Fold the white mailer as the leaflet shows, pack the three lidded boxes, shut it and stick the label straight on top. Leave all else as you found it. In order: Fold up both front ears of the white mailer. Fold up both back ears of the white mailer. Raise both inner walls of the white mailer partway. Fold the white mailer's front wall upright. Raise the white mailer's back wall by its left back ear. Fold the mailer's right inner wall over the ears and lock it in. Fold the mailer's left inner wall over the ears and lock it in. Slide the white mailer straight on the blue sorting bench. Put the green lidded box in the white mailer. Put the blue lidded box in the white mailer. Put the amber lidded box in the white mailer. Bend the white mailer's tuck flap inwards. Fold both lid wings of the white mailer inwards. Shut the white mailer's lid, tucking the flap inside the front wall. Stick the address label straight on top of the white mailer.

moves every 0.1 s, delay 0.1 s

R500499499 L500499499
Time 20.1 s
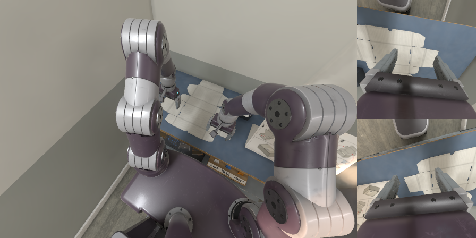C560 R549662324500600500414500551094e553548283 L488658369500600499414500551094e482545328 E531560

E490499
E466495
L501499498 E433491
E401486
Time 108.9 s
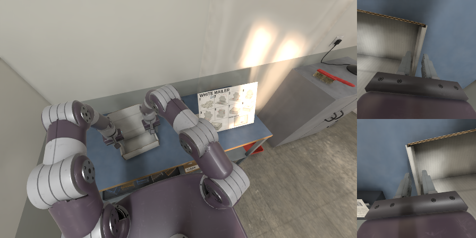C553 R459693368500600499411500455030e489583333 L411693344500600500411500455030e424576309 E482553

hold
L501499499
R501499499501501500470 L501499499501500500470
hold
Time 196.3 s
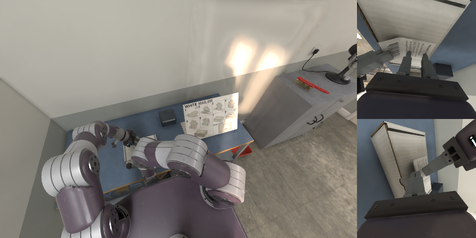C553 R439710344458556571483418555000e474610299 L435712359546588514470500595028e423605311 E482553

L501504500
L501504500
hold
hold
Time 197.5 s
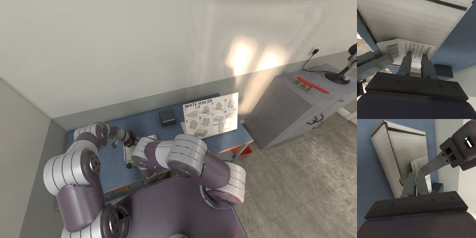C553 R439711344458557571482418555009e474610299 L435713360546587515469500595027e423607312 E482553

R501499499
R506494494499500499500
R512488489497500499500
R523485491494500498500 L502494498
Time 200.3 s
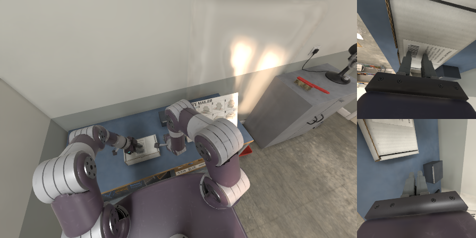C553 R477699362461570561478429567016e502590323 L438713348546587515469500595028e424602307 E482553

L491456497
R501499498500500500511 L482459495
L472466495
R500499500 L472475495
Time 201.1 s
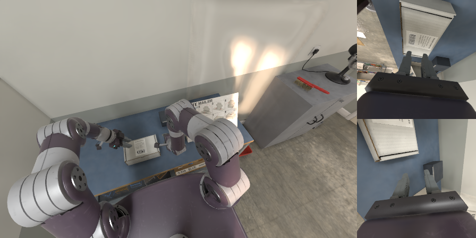C553 R477699362462570560478430568040e503589323 L427690347546587515469500595028e420584300 E482553

hold
hold
R501499499
hold
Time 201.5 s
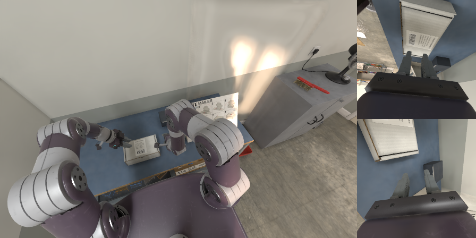C553 R477699361462570560478430568040e502589323 L427690347546588515469500595028e419584300 E482553

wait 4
R501500499
hold
R501499499
hold
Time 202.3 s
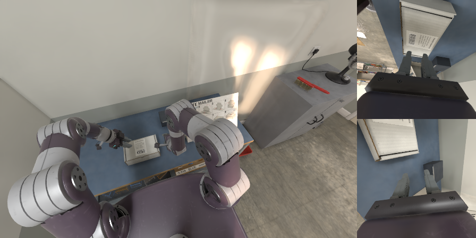C553 R477699361462570560478429568040e502589323 L427690347546588515469500595028e419584300 E482553

hold
hold
hold
hold
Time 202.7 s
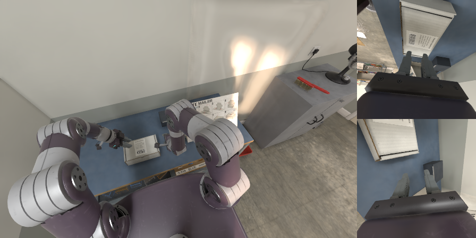C553 R477699361462570560478430568040e502589323 L427690347546588515469500595028e419584300 E482553

hold
hold
hold
hold
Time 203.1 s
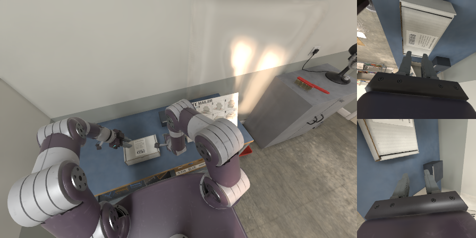C553 R477699361462570560478430568040e502589323 L427690347546588515469500595028e419584300 E482553

done
